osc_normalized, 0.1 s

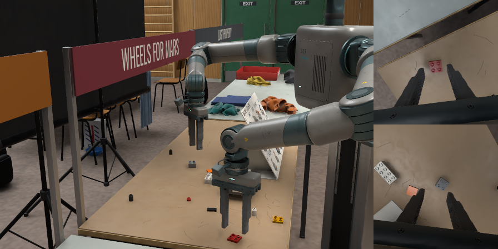R 455 -309 102, 0 0 -100, 13 -99 0, 52. L 556 267 44, 0 0 -100, 61 -79 0, 52. Base. Camera 1033 1216 623, -32 -91 -26, -94 34 -1

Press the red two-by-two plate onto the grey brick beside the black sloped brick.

[0.000, 0.000, 0.000, 0.000, 0.000, 0.000, 0.19, 0.001, 0.001, -0.051, 0.000, 0.000, 0.000, 0.19, 0.000, 0.000, 0.000]
